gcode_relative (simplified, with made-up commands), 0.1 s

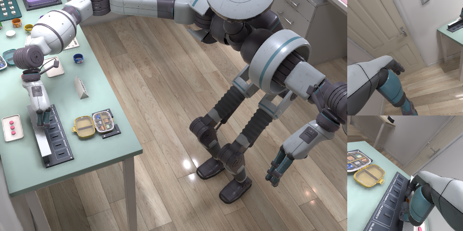R 863 -265 856, 15 2 -99, 28 96 7, 9, tips 24 37 133, 26 80 135, 8 54 93. L 421 512 1088, 0 0 -100, -100 0 0, 119, tips 21 14 152, 30 -130 154, 6 -130 154. Base. Camera 1146 822 2066, -44 -50 -74, -79 62 4

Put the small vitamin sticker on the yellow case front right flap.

T1 G91 G1 X2.0 Y0.1 Z-0.8 A0.0 B0.0 C0.0 S0.0
T1 M100 (thumb) 0.0 4.9 -1.8
T1 M100 (index) 1.0 -3.8 -1.8
T1 M100 (middle) 0.0 -1.1 -0.6
